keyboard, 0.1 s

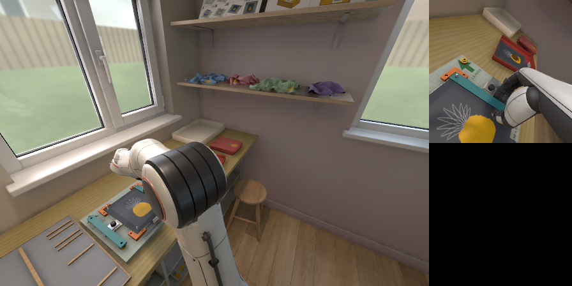R -274 604 567, -7 99 -9, 47 11 88, 31, tips 21 41 177, 33 93 178, 9 93 178, -14 58 91, -31 56 81. Base. Camera 1452, 0 49 87, 100 0 0

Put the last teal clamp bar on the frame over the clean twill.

> r7
